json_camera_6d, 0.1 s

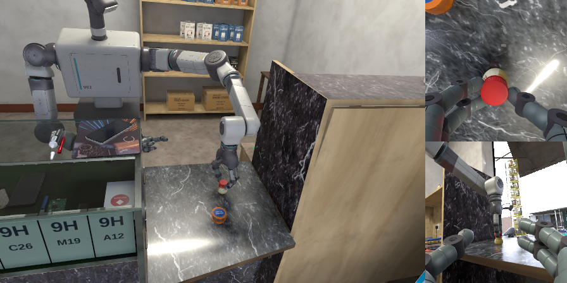R -239 5 1237, 73 -3 -68, -63 36 -69, 52, tips 0 -36 145, 12 34 146, -12 34 146. L 43 153 1062, -9 85 52, -72 -41 55, 23, tips 0 20 145, 12 -22 147, -12 -18 146. Camera 721, 9 -85 -51
{"right": {"position": [-0.239, 0.005, 1.237], "rotation": [-0.266, -0.931, -0.250, -0.626, 0.364, -0.689], "gripper": 0.052, "thumb": [0.000, -0.036, 0.145], "index": [0.012, 0.034, 0.146], "middle": [-0.012, 0.034, 0.146]}, "left": {"position": [0.043, 0.153, 1.062], "rotation": [-0.684, 0.321, -0.655, -0.723, -0.414, 0.553], "gripper": 0.023, "thumb": [0.000, 0.020, 0.145], "index": [0.012, -0.022, 0.147], "middle": [-0.012, -0.018, 0.146]}}

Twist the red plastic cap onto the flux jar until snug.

{"right": {"position": [-0.239, 0.005, 1.237], "rotation": [-0.267, -0.931, -0.250, -0.626, 0.365, -0.689], "gripper": 0.053, "thumb": [0.000, -0.036, 0.145], "index": [0.012, 0.035, 0.146], "middle": [-0.012, 0.034, 0.146]}, "left": {"position": [0.042, 0.156, 1.063], "rotation": [-0.685, 0.321, -0.654, -0.723, -0.414, 0.553], "gripper": 0.007, "thumb": [0.000, 0.011, 0.142], "index": [0.012, -0.010, 0.143], "middle": [-0.012, -0.015, 0.145]}}
